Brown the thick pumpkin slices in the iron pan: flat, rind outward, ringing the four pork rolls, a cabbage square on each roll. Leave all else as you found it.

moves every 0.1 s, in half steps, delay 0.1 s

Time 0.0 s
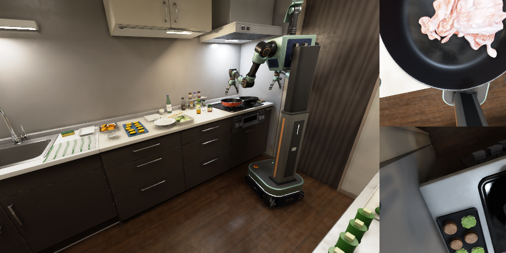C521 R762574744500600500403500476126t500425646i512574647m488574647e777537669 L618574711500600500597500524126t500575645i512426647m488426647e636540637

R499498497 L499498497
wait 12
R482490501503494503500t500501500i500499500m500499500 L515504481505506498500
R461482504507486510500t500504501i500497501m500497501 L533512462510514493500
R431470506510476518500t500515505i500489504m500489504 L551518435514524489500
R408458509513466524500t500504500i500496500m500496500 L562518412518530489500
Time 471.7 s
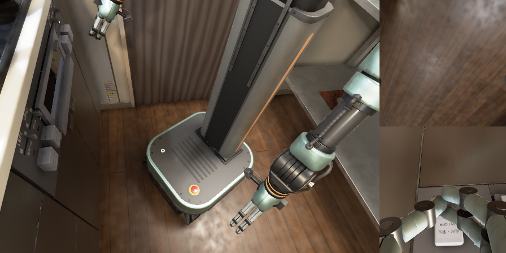C555 R430621426444582487522500403000t500496645i512506646m488504647e504508454 L568655288498599486579510561126t500575645i512426647m488426647e587523318

hold
hold
hold
hold
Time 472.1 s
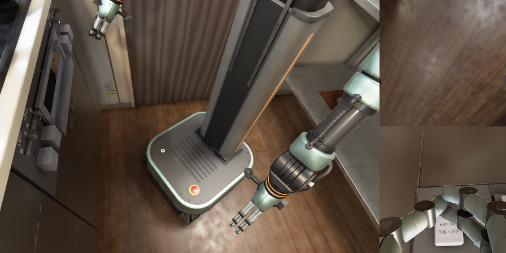C555 R430621426444582487522500403000t500496645i512506646m488504647e504508454 L568655288498599486579510561126t500575645i512426647m488426647e587523318

hold
hold
hold
hold
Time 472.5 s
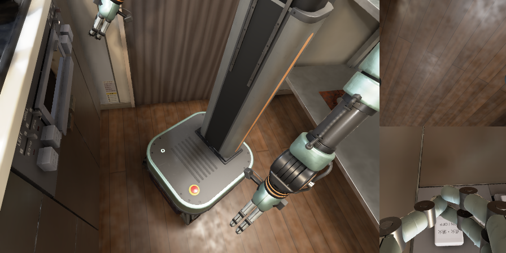C555 R430621426444582487522500403000t500496645i512506646m488504647e504508454 L568655288498599486579510561126t500575645i512426647m488426647e587523318

hold
hold
hold
hold
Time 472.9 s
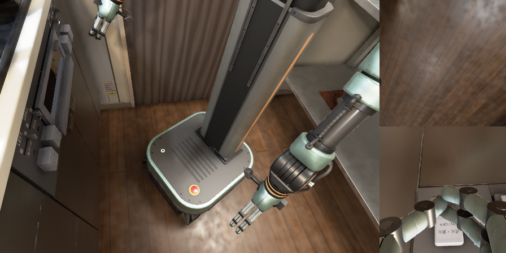C555 R430621426444582487522500403000t500496645i512506646m488504647e504508454 L568655288498599486579510561126t500575645i512426647m488426647e587523318

hold
hold
hold
hold
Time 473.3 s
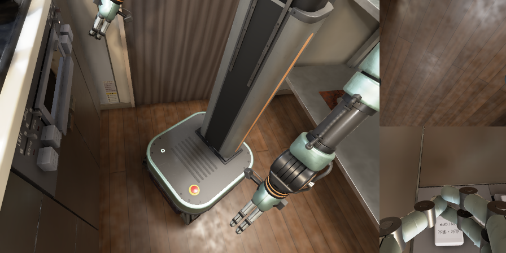C555 R430621426444582487522500403000t500496645i512506646m488504647e504508454 L568655288498599486579510561126t500575645i512426647m488426647e587523318

hold
hold
hold
hold
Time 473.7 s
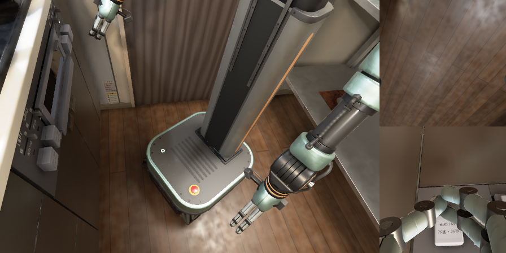C555 R430621426444582487522500403000t500496645i512506646m488504647e504508454 L568655288498599486579510561126t500575645i512426647m488426647e587523318

hold
hold
hold
hold
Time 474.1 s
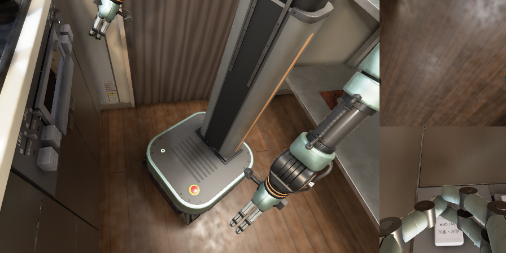C555 R430621426444582487522500403000t500496645i512506646m488504647e504508454 L568655288498599486579510561126t500575645i512426647m488426647e587523318

hold
hold
hold
hold
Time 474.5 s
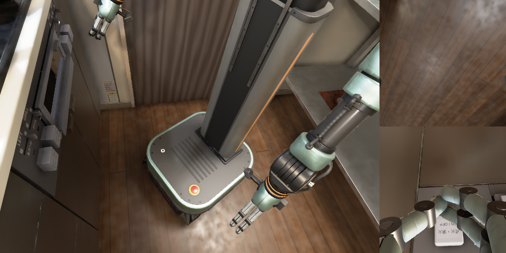C555 R430621426444582487522500403000t500496645i512506646m488504647e504508454 L568655288498599486579510561126t500575645i512426647m488426647e587523318

hold
hold
hold
hold
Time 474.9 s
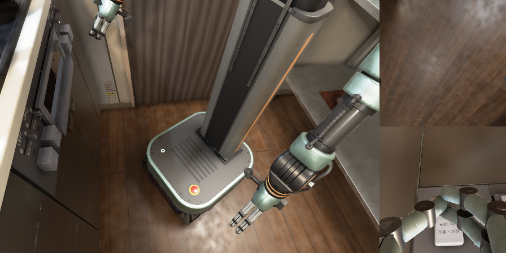C555 R430621426444582487522500403000t500496645i512506646m488504647e504508454 L568655288498599486579510561126t500575645i512426647m488426647e587523318

hold
hold
hold
hold
